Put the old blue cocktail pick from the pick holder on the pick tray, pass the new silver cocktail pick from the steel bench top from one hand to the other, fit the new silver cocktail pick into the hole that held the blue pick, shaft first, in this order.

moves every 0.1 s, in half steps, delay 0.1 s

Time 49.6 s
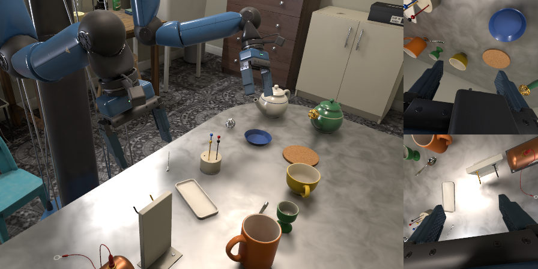C532 R479600385529596494427517434094e404573434 L551611484519580443567532567094e462579527

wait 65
L480484491500500500460
L459470479500500500460
L441462468500502500460
L429460464501506497500
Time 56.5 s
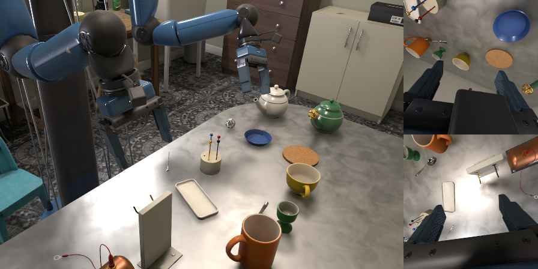C532 R480600385528596494427517434094e404573434 L545607481519580443567532567094e456580528

L424470464505524481500
L428484467510544466460
L443496472513558457460
L459502479514566449466
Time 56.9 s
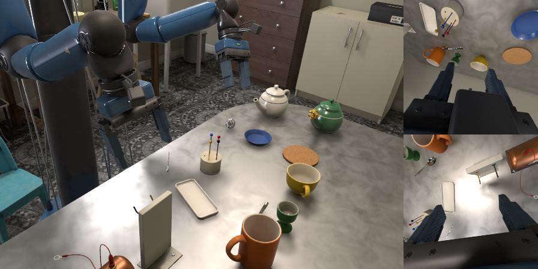C532 R479600385528596494427517434094e404573434 L530601474520580443582518554050e446579531

L467508485514568447500
L471512487517568447500
L472514489519568446500
L472514489519568446500
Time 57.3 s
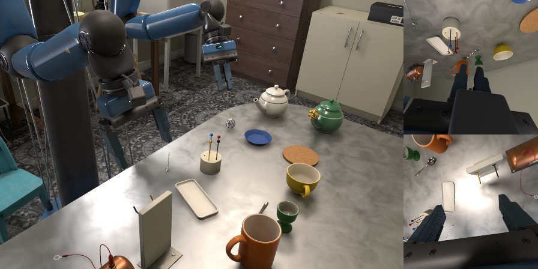C532 R480600385528596494427517434094e404573434 L522603470522579442597477506016e439577536

L475516490519568446500
L478520490519566446500
L480522491520566445500
L480522491520566445500
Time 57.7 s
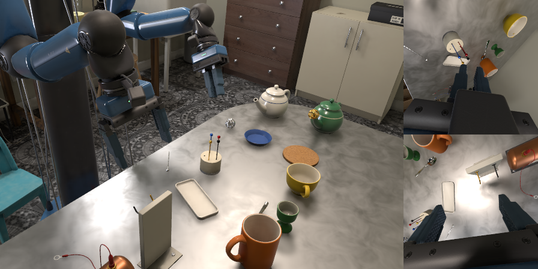C532 R479600385529596494427517434094e404573434 L517607467525577442569444455016e434576540

L481522493521566447500
L484524493523566446500
L486524492523566446500
L487524494523566446500
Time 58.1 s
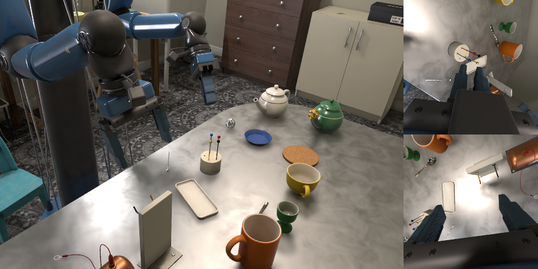C532 R479600385528596494427517434094e404573434 L513612465527576442511437423016e431574545

L490524495523566446500
L491524494525564445500
L491524494525564445500
L493526493526562447500
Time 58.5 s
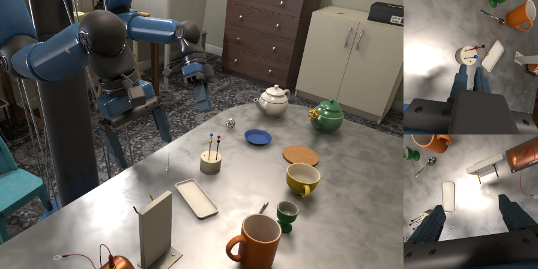C532 R479600385528596494427517434094e404573434 L511617464530575441448461424016e431573548

L497530488523554453500
L499532484517542463500
L503520489509524480500
hold
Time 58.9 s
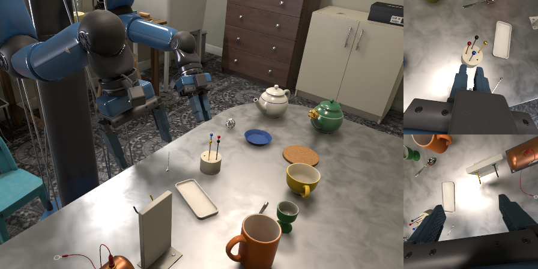C532 R479600385529596494427517434094e404573434 L510624461532574441414497449016e433573550

hold
hold
L498500501500500500500
hold
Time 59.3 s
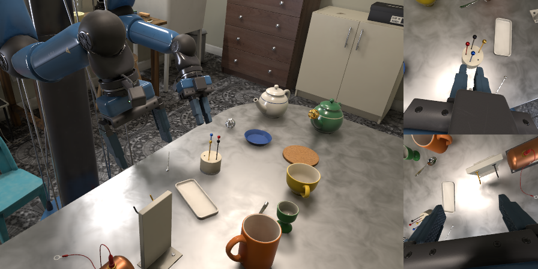C532 R479600385528596494427517434094e404573434 L510625461532574441412500452016e433574549

hold
hold
hold
hold
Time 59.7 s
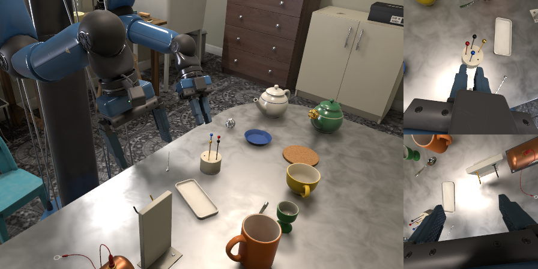C532 R479600385528596494427517434094e404573434 L510625461532574441412500452016e433574550

hold
hold
hold
hold
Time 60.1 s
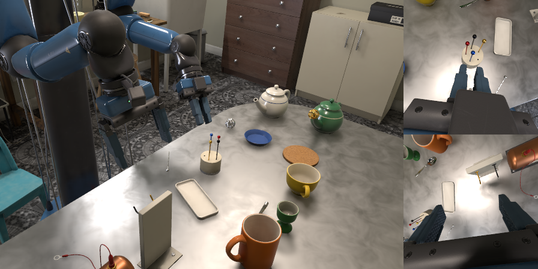C532 R479600385529596494427517434094e404573434 L510625461532574441412500452016e433574549

hold
hold
hold
hold
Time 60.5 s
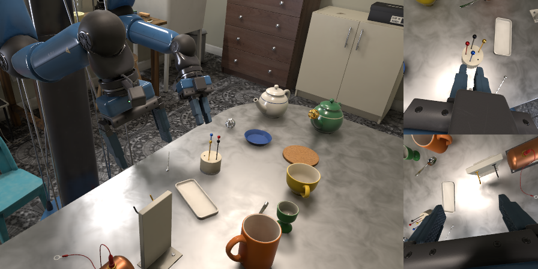C532 R479600385528596494427517434094e404573434 L510625461532574441412500452016e433574549

hold
hold
hold
hold
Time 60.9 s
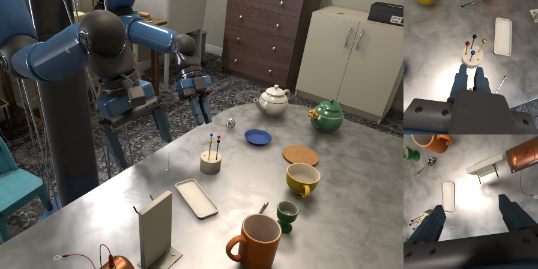C532 R479600385528596494427517434094e404573434 L510625461532574441412500452016e433574549

hold
hold
hold
hold
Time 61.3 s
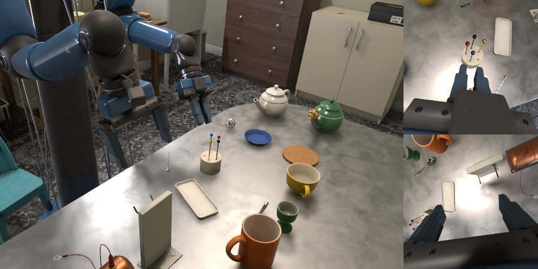C532 R479600385528596494427517434094e404573434 L510625461532574441412500452016e433574549

hold
L503518493
L507534484
L510536478
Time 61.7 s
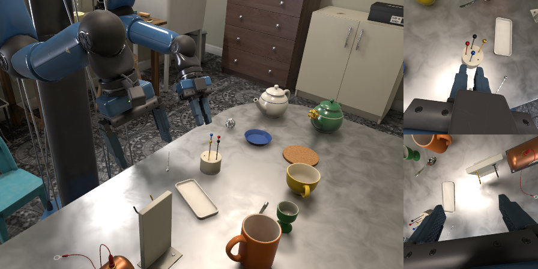C532 R479600385529596494427517434094e404573434 L510627460532574441412500452016e434574549

L511532477
L512524478
L511514479
L508508483
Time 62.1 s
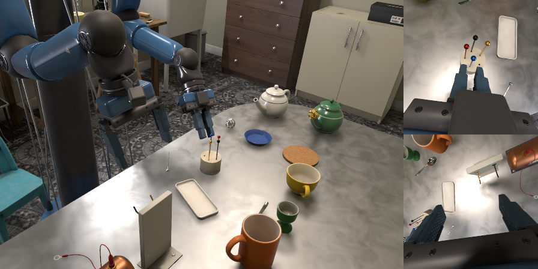C532 R480600385528596494427517434094e404573434 L513634455532574441412500452016e439576546

L504508488
L503504493
hold
hold
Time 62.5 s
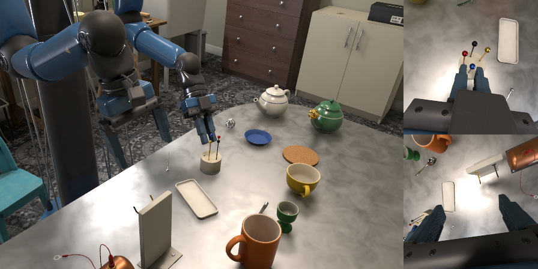C532 R479600385528596494427517434094e404573434 L514636452532574441412500452016e441577544

hold
hold
hold
hold
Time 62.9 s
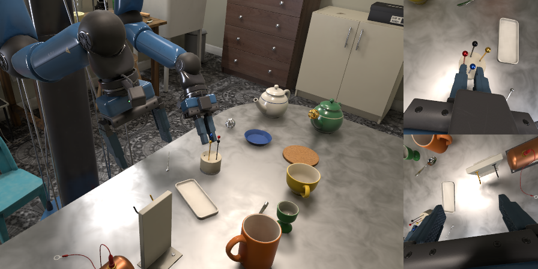C532 R479600385528596494427517434094e404573434 L514636452532574441412500452016e441577544

hold
hold
hold
hold
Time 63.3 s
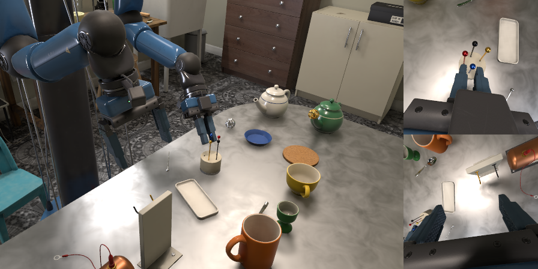C532 R479600385528596494427517434094e404573434 L514636452532574441412500452016e441577544

hold
hold
hold
hold
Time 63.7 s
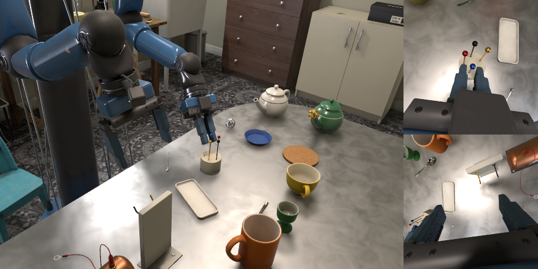C532 R479600385528596494427517434094e404573434 L514636452532574441412500452016e441577544

hold
hold
hold
hold
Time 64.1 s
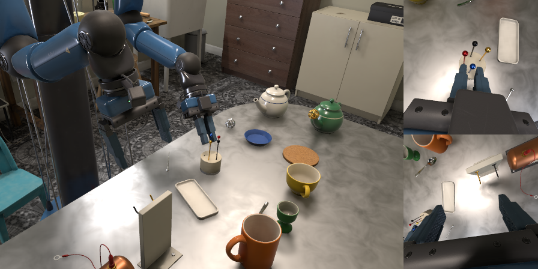C532 R479600385528596494427517434094e404573434 L514636452532574441412500452016e441577544

hold
hold
hold
L500498500500500500484
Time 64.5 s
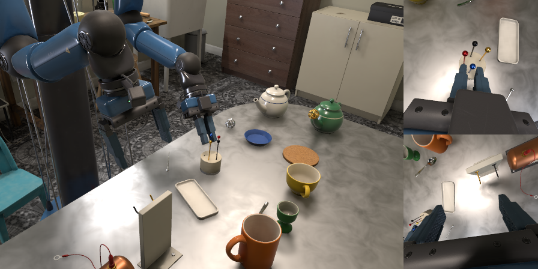C532 R479600385528596494427517434094e404573434 L514636452532574441412500452016e441577544

hold
hold
L500500500
hold
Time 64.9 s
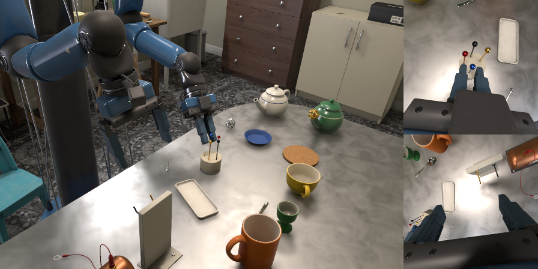C532 R479600385528596494427517434094e404573434 L514635452532574441412500452016e441577544

hold
L500496500
L500488500
L500480500
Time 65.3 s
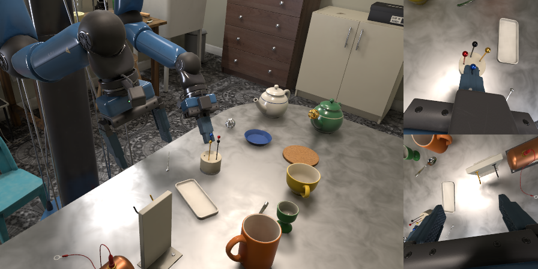C532 R479600385528596494427517434094e404573434 L514635452532574441412500452001e441577544

L500472500
L500464500
L500456500
L500460500
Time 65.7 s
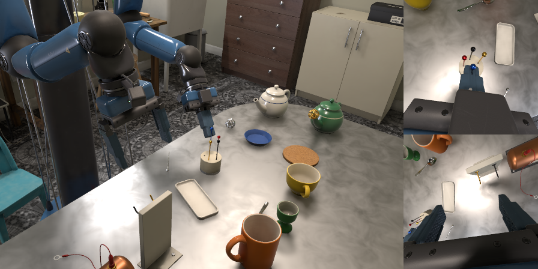C532 R479600385528596494427517434094e404573434 L514629452532574441412500452001e441577544

L500478500
hold
hold
hold
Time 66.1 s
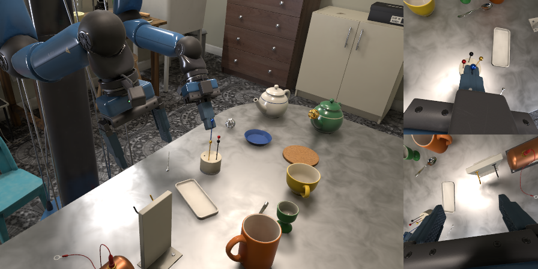C532 R479600385529596494427517434094e404573434 L514624452532574441412500452001e440576545

hold
hold
hold
hold
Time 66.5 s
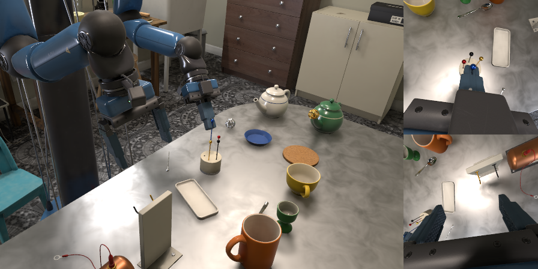C532 R479600385528596494427517434094e404573434 L514624452532574441412500452001e440576544

hold
hold
hold
hold
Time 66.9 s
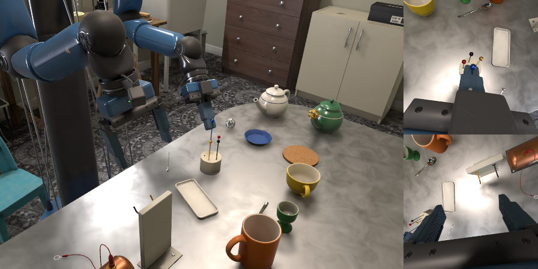C532 R479600385528596494427517434094e404573434 L514624452532574441412500452001e440576544

hold
hold
hold
hold
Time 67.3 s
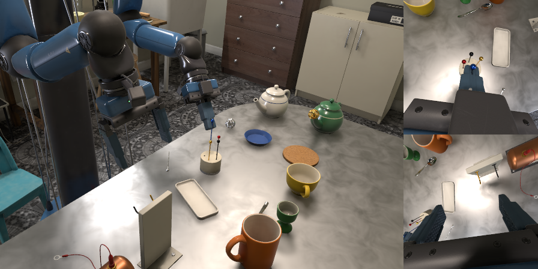C532 R479600385528596494427517434094e404573434 L514624452532574441412500452001e440576544

hold
hold
hold
hold
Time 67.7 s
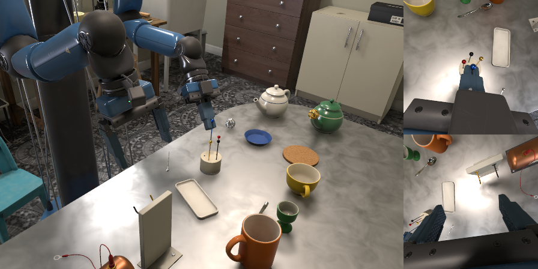C532 R479600385528596494427517434094e404573434 L514624452532574441412500452001e440576544

hold
hold
hold
hold
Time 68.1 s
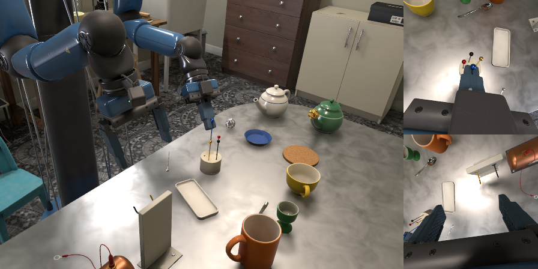C532 R479600385528596494427517434094e404573434 L514624452532574441412500452001e440576544

hold
L499474498
L499446494
L495428484502504496500
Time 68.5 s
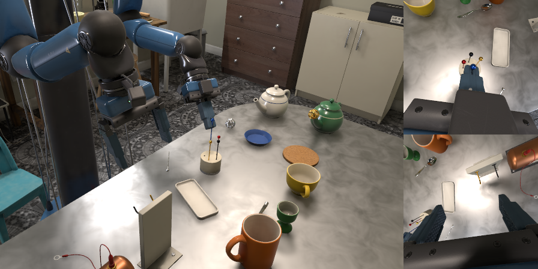C532 R479600385528596494427517434094e404573434 L514622452532574441412500452001e440576545

L492424472506514487500
L489444462514534470500
L488472458524554455500
L490492461527562448500
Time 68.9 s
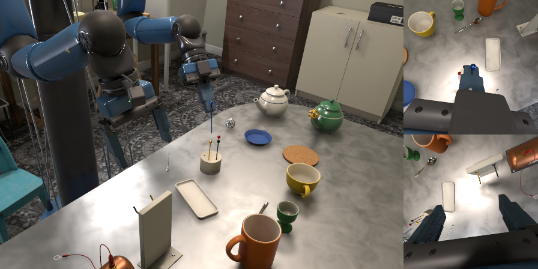C532 R479600386529596494427517434094e404573434 L512607447533574441407513465001e444577543

L491504466529564447500
L491512466529564447500
L491518466528564446500
L489524467528564446500
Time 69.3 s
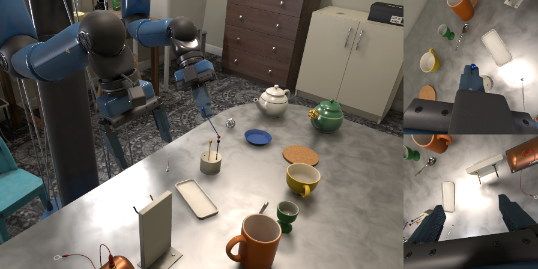C532 R479600385528596494427517434094e404573434 L510607438534573441417552517001e449578540

L489528467530562446500
L491532466530562446500
L491536466530562446500
L490540469530562446500
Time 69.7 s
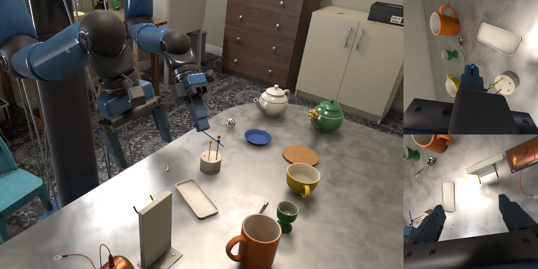C532 R479600385528596494427517434094e404573434 L508614430536572441463569562001e452579536

L490542469530562446500
L492544472530562446500
L492546472531562448500
L491550475531560448500
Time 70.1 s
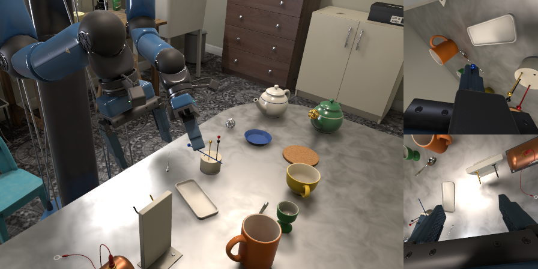C532 R479600385528596494427517434094e404573434 L506623423537571441525554580001e455579532

L493552476531558448500
L495558480529554452500
L494564483524546459500
L494560487515530474500
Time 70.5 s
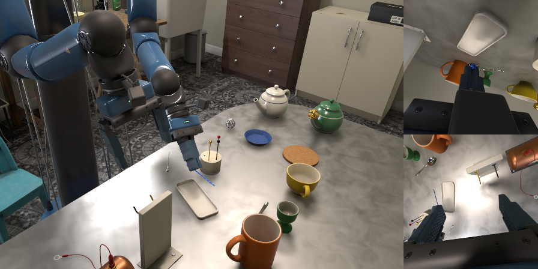C532 R479600385528596494427517434094e404573434 L505636418539571441573515566001e457580527

L496550493509514488500
L499538498504506495500
L500528500
L500520500
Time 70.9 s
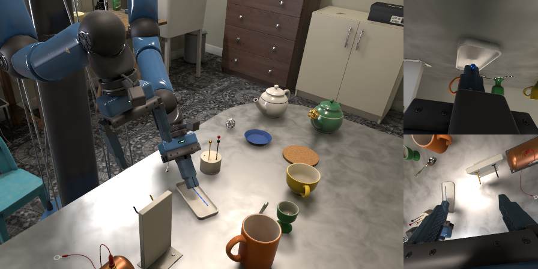C532 R479600385528596494427517434094e404573434 L504647416539570441584500555001e458579522

L498516501
hold
hold
hold
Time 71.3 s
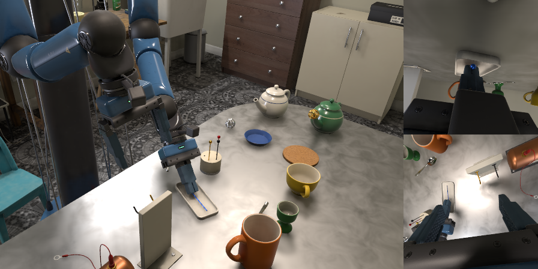C532 R479600385528596494427517434094e404573434 L504651416539570441584500555001e459579521

hold
hold
L500500500
hold
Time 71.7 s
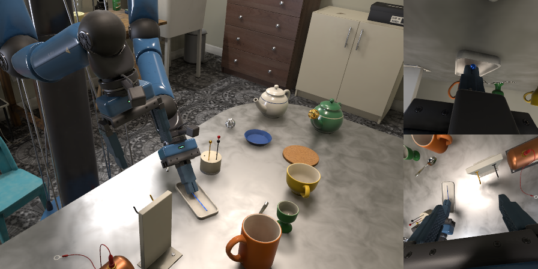C532 R479600385528596494427517434094e404573434 L504651416539570441584500555001e459579521

hold
hold
hold
hold
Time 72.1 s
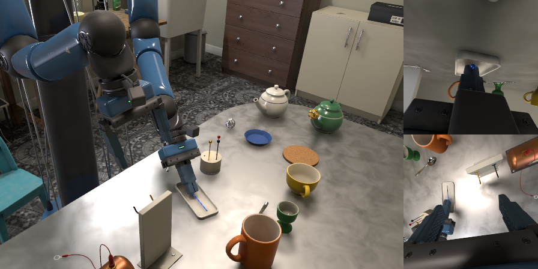C532 R479600385528596494427517434094e404573434 L504651416539570441583500555001e459579521

hold
hold
hold
hold
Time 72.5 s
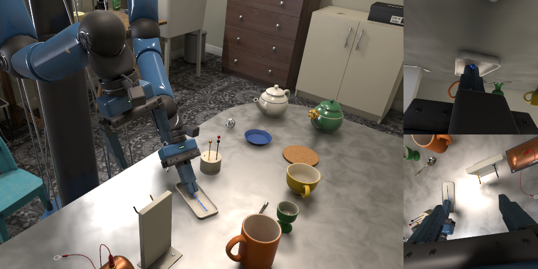C532 R479600385528596494427517434094e404573434 L504651416539570441583500555001e459579521

hold
hold
hold
hold
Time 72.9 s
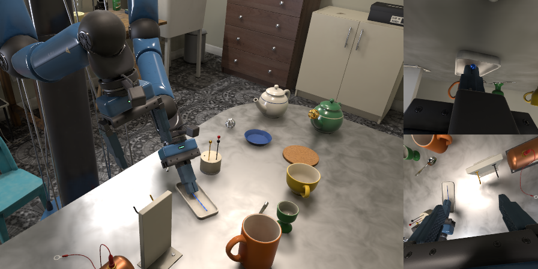C532 R479600385528596494427517434094e404573434 L504651416539570441583500555001e459579521

hold
hold
hold
hold
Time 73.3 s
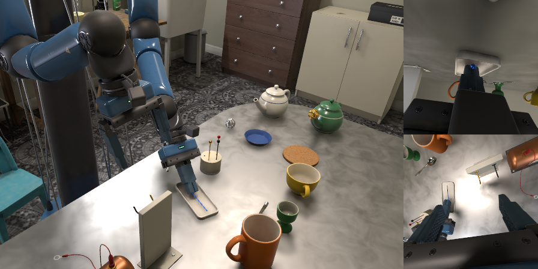C532 R479600385528596494427517434094e404573434 L504651416539570441583500555001e459579521

hold
hold
hold
hold
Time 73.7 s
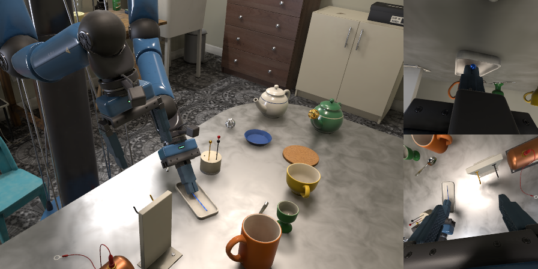C532 R479600385528596494427517434094e404573434 L504651416539570441583500555001e459579521

hold
hold
hold
hold
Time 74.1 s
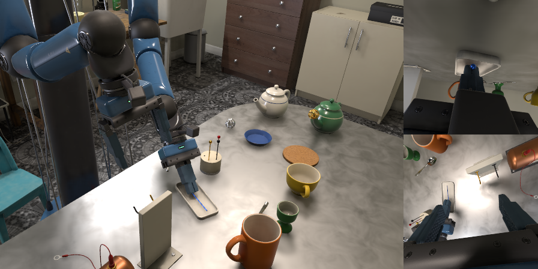C532 R479600385528596494427517434094e404573434 L504651416539570441583500555001e459579521

L500500500500500500521
hold
hold
hold
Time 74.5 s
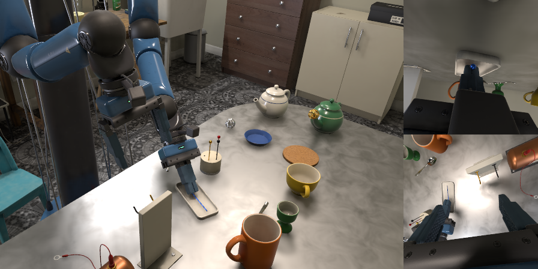C532 R479600385528596494427517434094e404573434 L504651416539570441583500555001e459579521

hold
hold
L501494502
L501474502
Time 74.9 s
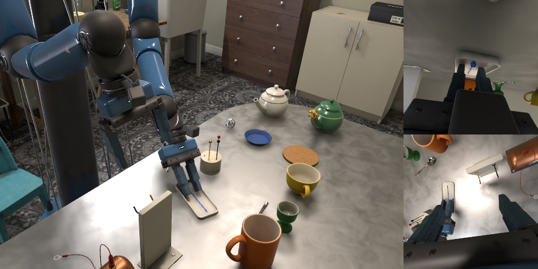C532 R479600385528596494427517434094e404573434 L504651416539570441584500555022e459579521

L498452504
L492434517498498501500
L486426534495492508500
L480438548488478526500
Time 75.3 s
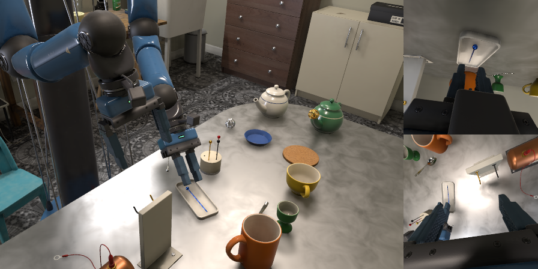C532 R480600385528596494427517434094e404573434 L504641417539570441583501556022e457579526

L477454554478462544500
L479472553475450555500
L481484549476446560500
L481490545477446561500
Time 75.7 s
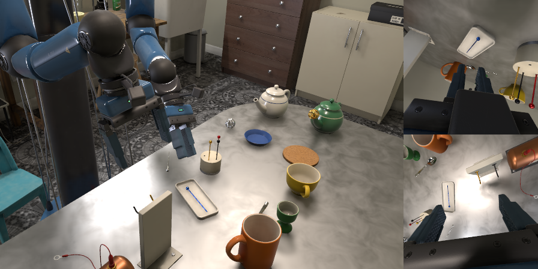C532 R479600386529596494427517434094e404573434 L498630430532573440555537575022e451578541

L481494545477444561500
L480498548481442561500
L478500549484442562500
L480504548486442561500
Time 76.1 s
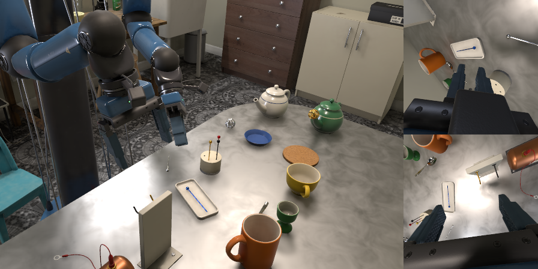C532 R479600385528596494427517434094e404573434 L494629439524576440504561579022e448577547

L479508546487442559500
L481512545490440560500
L481514542492438559500
L483516537496438559500
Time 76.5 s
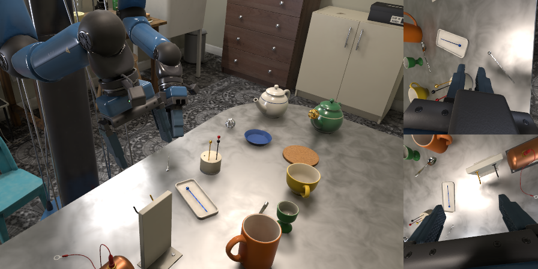C532 R479600386529596494427517434094e404573434 L490631450515579441443556560022e442575553

L483520534498438558500
L485526533498436558500
L486532527500438554500
L489540516501454539500
